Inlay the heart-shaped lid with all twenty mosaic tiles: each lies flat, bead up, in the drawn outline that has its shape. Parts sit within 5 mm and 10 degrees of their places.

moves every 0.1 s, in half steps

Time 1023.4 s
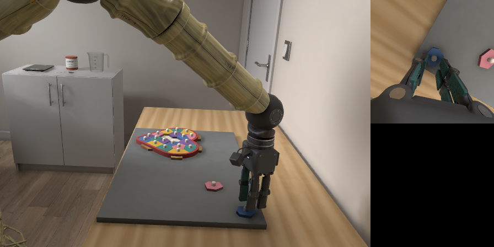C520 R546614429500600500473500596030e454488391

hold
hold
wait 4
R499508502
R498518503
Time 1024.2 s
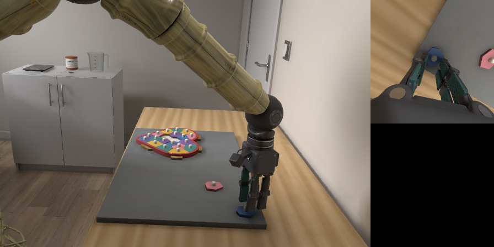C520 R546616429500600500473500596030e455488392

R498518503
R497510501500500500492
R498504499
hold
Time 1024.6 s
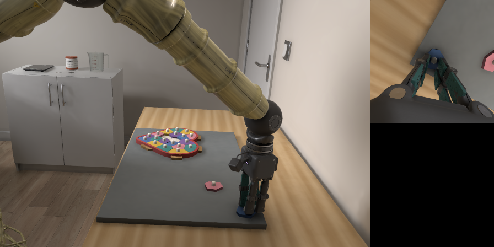C520 R546618429500600500473500596022e456489392

R499500502
R499500502500500500478
hold
hold
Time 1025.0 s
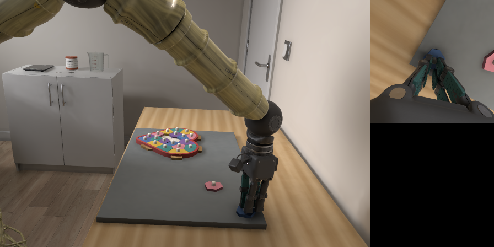C520 R546618429500600500473500596012e456489392

hold
R499496502
R499484502
R498472503
R492468512500498500500
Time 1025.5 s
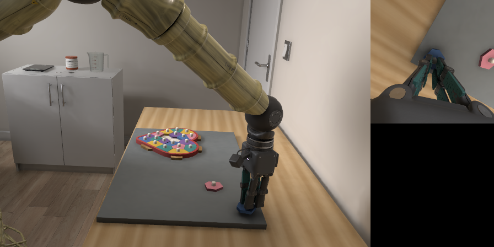C520 R545615430500600500473500596012e455488392

R486468526500494500500
R474474548500486500500e494478510
R465480570500480500500e495476518
R453482591500476500500e499472531
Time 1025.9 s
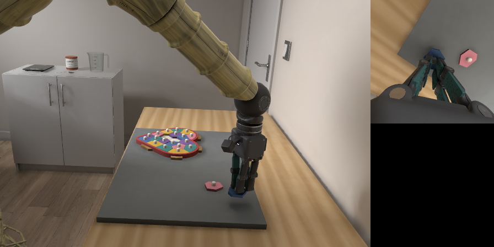C520 R539610442500600500462500592012e453482395

R447486606499472502500e503474540
R443490615500470500500e505476548
R441494619500468500500e506478554
R439496618502468501500e509482556
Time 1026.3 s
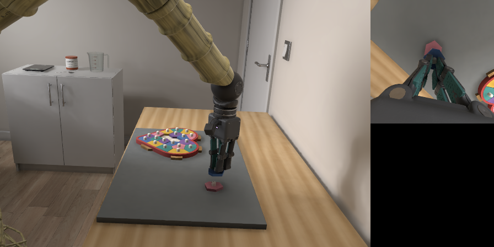C520 R527608467500600499441501581012e454476405

R438498619502468501500e510484559
R441498619502468501500e510488563
R442498617502468501500e510492566
R442500617502468501500e509494568
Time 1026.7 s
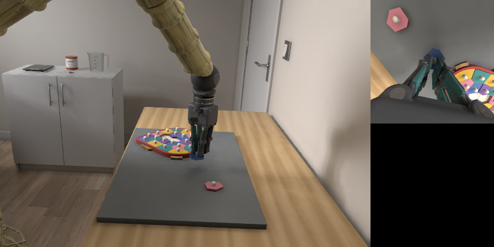C520 R514608494500600500423500564012e456473420

R441498619500468500500e509496572
R441500619500468500500
R443500618502468501500
R442502617502468501500e505504577
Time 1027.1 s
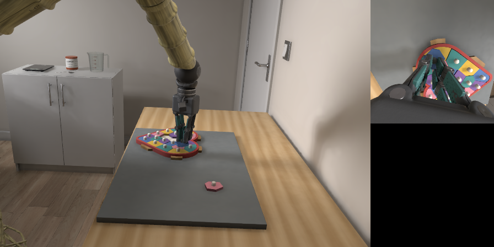C520 R501608520500600499410500543012e458472438

R444502614503470499500e505508574
R449502603503472499500e502508570
R456502591502476501500e501510562
R464506574502480501500e502512553
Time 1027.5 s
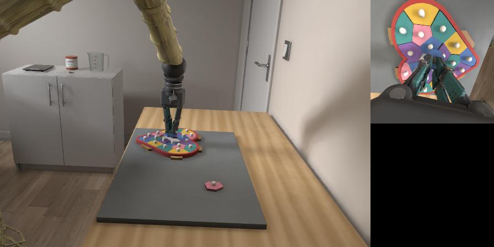C520 R491609543500600500403500523012e458473455

R471508560500484500500e501512543
R478510543500488500500
R485510531500490500500
R491510518
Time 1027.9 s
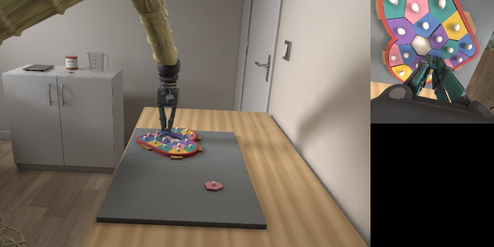C520 R486611551500600499401500515012e458476464

R495508508503498499500
R498506503
R499504502
R500504500
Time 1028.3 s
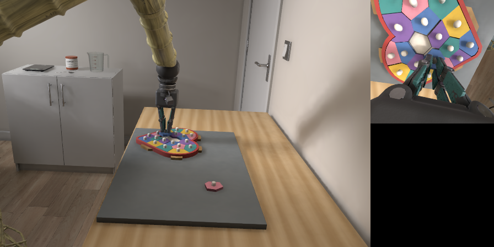C520 R486613552500600500401500514012e459477465

R500502500
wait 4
R500500500
hold
hold
R500502500
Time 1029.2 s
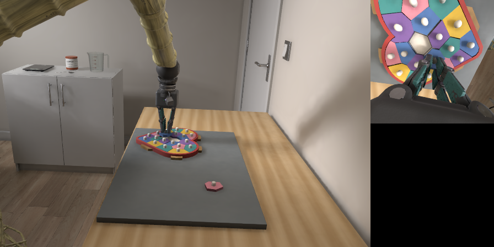C520 R486613552500600500401500514012e459477465

R503506499
R502508501
R500506500
R498506499
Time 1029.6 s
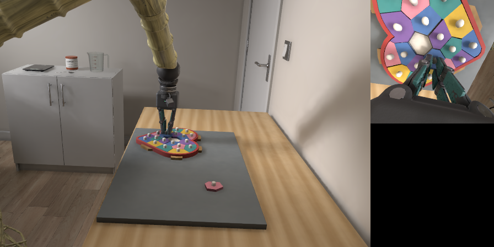C520 R486615552500600500401500514012e459478465

R498506499
hold
hold
hold
R499502502
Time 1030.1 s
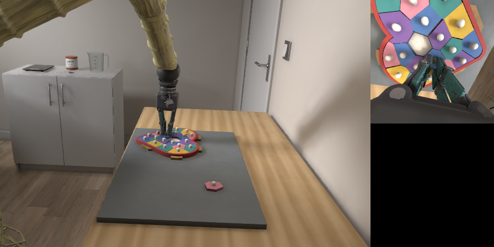C520 R486616552500600500401500514012e459478465

R499506502
R500506500
R500502500500500500510
R500500500500500500506
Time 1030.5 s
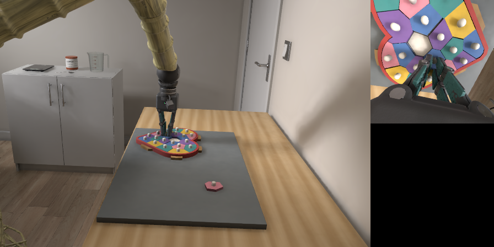C520 R486616552500600500401500514013e459479466

hold
hold
R499498502
R497484501
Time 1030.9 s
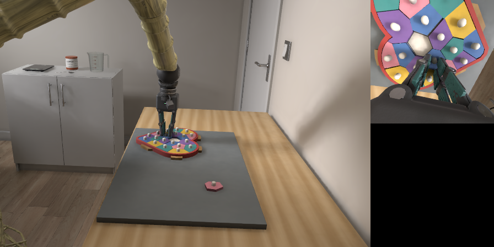C520 R486617552500600500401500514018e459479466

R499472497500500500512
R505470489500504500500
R511476476500508500500
R521482456500514500500e500488460
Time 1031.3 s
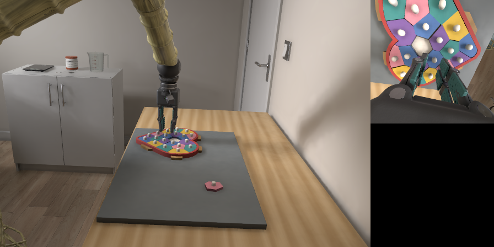C520 R487611549500600500401500517030e458475462

R530486434499522502500e501488446
R539488413499528502500e500486436
R545494400498532499500e499488428
R549496394498534499500
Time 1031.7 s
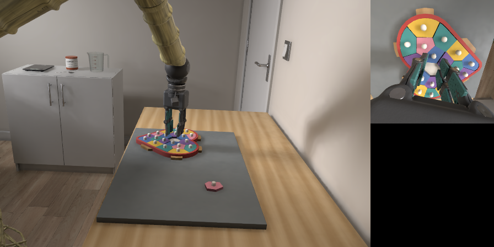C520 R496609531500600500407500537030e458472448

R551498390500536500500
R552498389500536500500e495494423
R551500388498536499500e494498427
R549500389498536499500e492498431
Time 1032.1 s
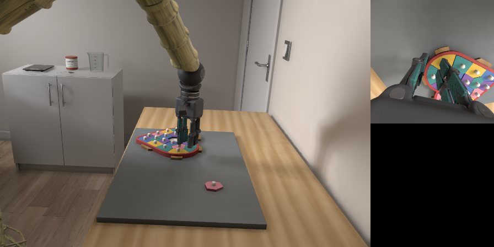C520 R507608506500600501421500561030e457471431

R548500391499536502500e492502435
R550500392499536502500e491504440
R549500394498534499500e492506442
R545500403498530499500e492506450
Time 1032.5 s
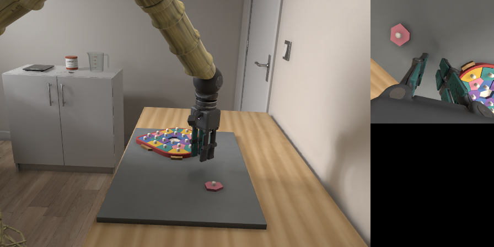C520 R518609482500600501440499580030e455472416

R539504413498528499500e494508461
R533512431498524499500e499512471
R526520445498518499500e503514481
R519520460498514499500e505514489
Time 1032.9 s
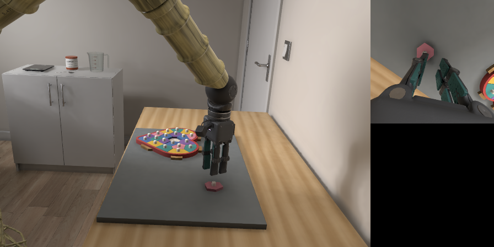C520 R525612465500600501456499590030e454475408

R513516473498510499500
R506510483
R503506492500502500500
hold
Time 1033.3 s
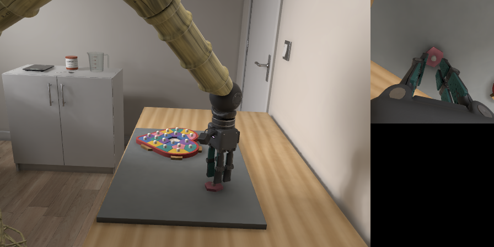C520 R527614460500600500461500592030e455477406

R500500500
hold
hold
hold
R499508502
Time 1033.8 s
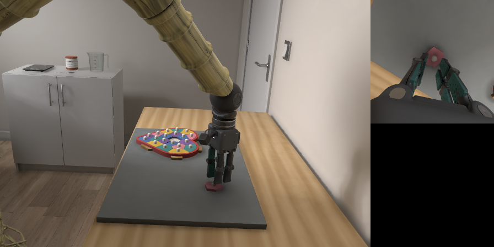C520 R528614460500600500461500592030e455477406

R499518502
R499518502
R499512502498500499492
R499504502
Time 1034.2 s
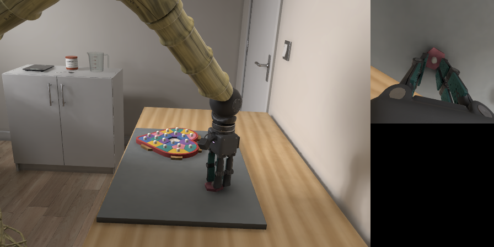C520 R528618460500600500461500592027e456479408

R499500502500500500500
hold
R498500499500500500478
hold
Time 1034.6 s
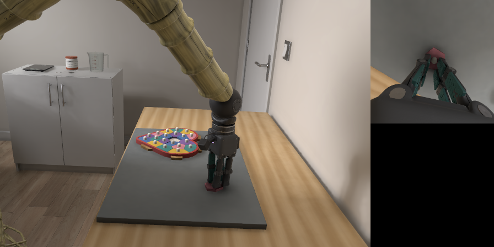C520 R528618460500600500461500592012e456479408

hold
hold
R500496500
R500486500
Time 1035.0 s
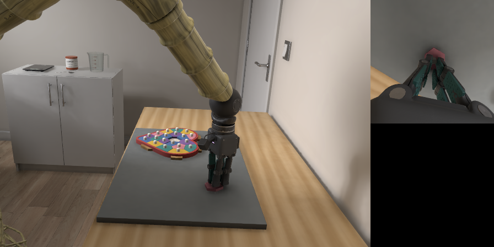C520 R528618460500600500461500592012e456479408

R498474503
R494466513500504500500
R491468525500508500500
R483474546500512500500e496478528
